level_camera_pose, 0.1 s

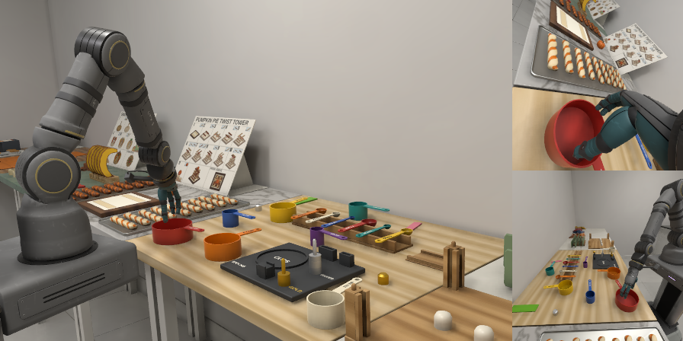R -256 372 1383, 0 100 0, 16 0 99, 67, tips 13 -1 105, 18 79 105, 3 79 105. Base. Camera 444, -1 19 98, 100 6 0
R436593596500600500516500599067t500500500i500500500m500500500 B500500500

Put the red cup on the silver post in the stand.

R436594596500600500516500599066t500500499i500499500m500499500
